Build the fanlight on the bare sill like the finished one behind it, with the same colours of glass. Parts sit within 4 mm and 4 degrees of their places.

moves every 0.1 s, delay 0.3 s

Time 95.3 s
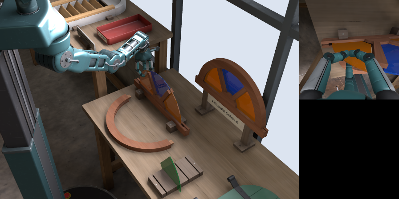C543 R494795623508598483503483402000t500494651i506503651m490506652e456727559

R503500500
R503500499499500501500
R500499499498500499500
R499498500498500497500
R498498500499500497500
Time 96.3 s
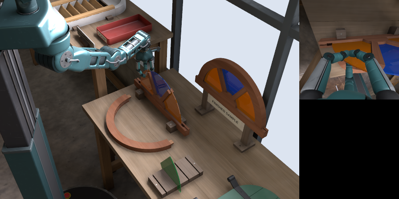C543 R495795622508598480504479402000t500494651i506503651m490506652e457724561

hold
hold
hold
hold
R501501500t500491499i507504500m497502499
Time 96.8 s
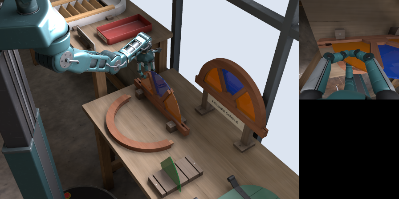C543 R496795620507598483504483402000t500494651i506503651m490506652e457728558

Rm493504500
Rt500491499
R500500500t500488500i507504499m493504499
Rt500484502i508504500m493504499
Rt500482503i510505501m491505500
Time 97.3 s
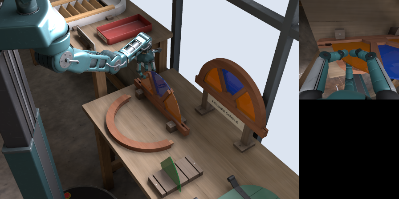C543 R497795620507598483504482402007t500489650i508505650m488507652e457727558

Rt500480503i512507503m489506502
Rt500481501i512507503m488507502
Rt500484500i512507502m488507501
Ri511507501m489506501
Ri511506500m489506500
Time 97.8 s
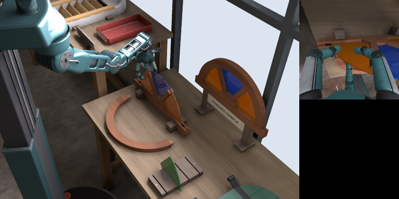C543 R497795620507598483504482402046t500462653i523513652m474515652e457727558

Ri511506500m491505500
R500499500t500503500i506504499m497502499
R499492501t500501500i506503499m497502499
R499485503t500499500
R498479504t500498500
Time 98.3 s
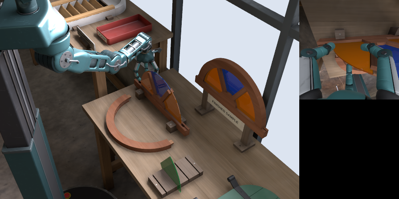C543 R497795620507598483504482402078t500450653i539522653m459524653e457727558

R498474504t500499500
R496469504
R493466502500499500500
R485468495500494500500
R477474486500490500500
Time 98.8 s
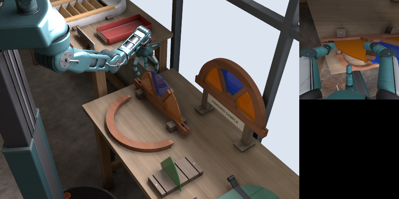C543 R496785622507598483504483402083t500450653i543525652m457525652e457727559

R471490474500486500500
R470506465500483500500
R473518459500482500500
R477523457500482500500
R481527456501483500500
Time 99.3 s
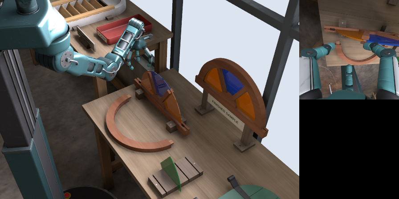C543 R486774615510598485519484403083t500450653i543525652m457525652e452734555

R483528455501484501500
R483528455501485501500
R482527456502485501500
R481527456502485501500
R481525456502485500500
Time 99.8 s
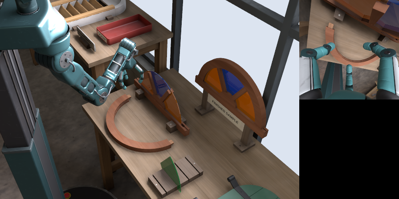C543 R475786593514599491548486413083t500450653i543525652m457525652e442752535

R481525455502484500500
R481524455502484500500
R481523455502485500500
R480521456501485500500
R479520457501485500500
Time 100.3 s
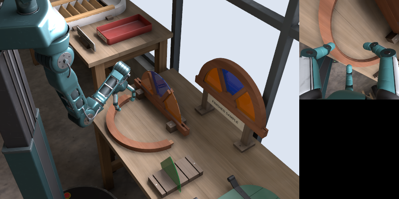C543 R465800570515599500571489430083t500450653i543525652m457525652e429761512

R480520461501487500500
R484521470501490500500
R489520481501492500500
R495518491
R500515498
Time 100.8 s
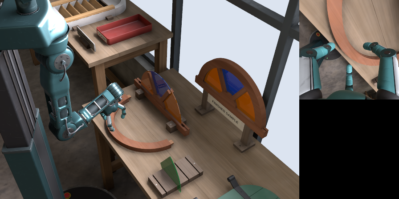C543 R456809550514599507585491448083t500450653i543525652m457525652e412762495

R502509501
R501504501
hold
hold
hold
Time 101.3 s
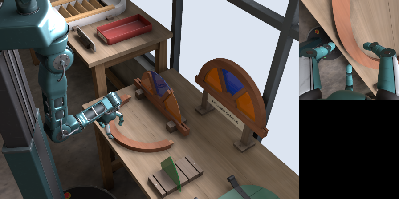C543 R453818545514599509588492454083t500450653i543525652m457525652e408761492

R502507501t500505500i496498500m504498500
R504514502500499500500
R505518502t500505500i496498500m504498500
R504518501t500505500i496498500m504498500
R502514501t500505500i496498500m504498500
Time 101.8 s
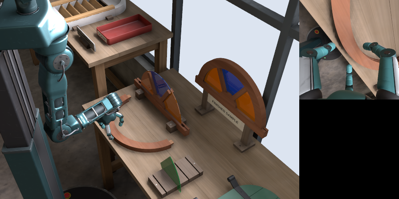C543 R453819545514599509588492454082t500451653i543525652m457525652e408761492

R501508501t500505500i496498500m504498500
Rt500505500i496498500m504498500
Rt500505500i496498500m504498500
Rt500505500i496498500m504498500
Rt500505500i496498500m504498500
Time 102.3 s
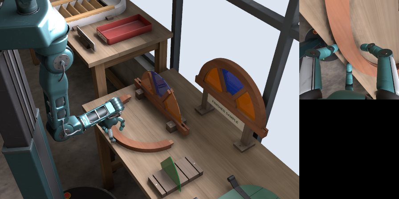C543 R455827546514599509589492455067t500459653i537521652m463521652e410762494

Rt500501500i496498500m504498500
Ri496498500m504498500
Ri496498500m504498500
Rt500502500i499500500m501499500
Rt500512497i488493496m513493496
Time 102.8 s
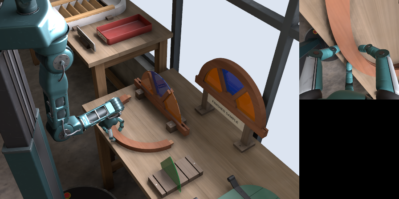C543 R455827546514599509589492455055t500464653i531518652m469518653e410762494

R500500500t500522492i476486489m525486489
Rt500527488i468481482m532482482
Rt500521491i465480481m527484485
Rt500515494i465480482m524487487
Rt500511496m522489488
Rm523489488
Rm523490488
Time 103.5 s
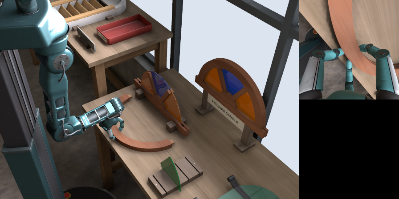C543 R455827545514599509589492455040t500478649i533519653m478513650e410762494

Rm523491488
Ri464480481m524492487
R500498500500500499500t501510495i464480481m524493487
R502492500500499498500t501510495i464480481m525493487
R504485499499498496500t501510495i464480481m525494487
R508482499498495493500t501509496i463480481m525495488
R511482499497492490500t501509497i463480481m525495488
R515482499496489488500t501509497i463480481m525496488
R518483499495489486500t501508497i463480480m525496488
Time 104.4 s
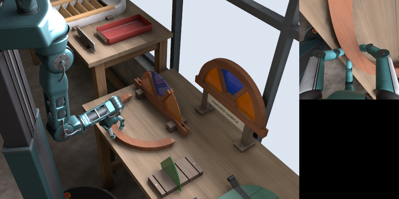C543 R455825545515599508589491456040t500478649i533519653m478512650e410762494

R520484500494488485500t501508496i463480480m525497488
R519484501494488485500t501508496i463480480m525497488
R519483502495488485500t501508497i463480480m525498488
R519483502495489485500t501507497i463480479m525498488
R520482502494489485500t501507498i463480480m525499489
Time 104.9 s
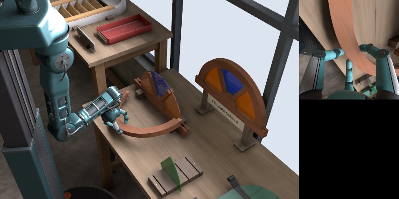C543 R464816545534594504591468475040t500478649i533519653m478513650e412762494

R520481502494489485500t501507498i463480480m525499489
R519480503494489485500t501506498i463480480m525500489
R518479503493489485500t501506497i463480479m525500489
R518478504493489485500t501506497i462481479m525501489
R518477504493490485500t502506498i462481479m525501489
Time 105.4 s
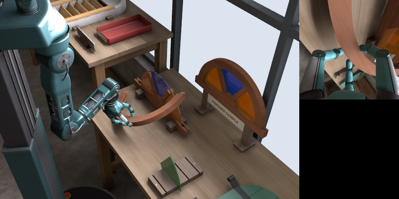C543 R474807546554584504584446496040t500478649i533519653m478512650e414762495

R517476504493490486500t501506498i462481479m525501489
R517476504492490486500t501506498i462481479m525501489
R516476505491490486500t502506498i462481479m525501490
R515475505491490486500t502506498i462481479m525501490
R514474505491490487500t502506498i462481479m525501490
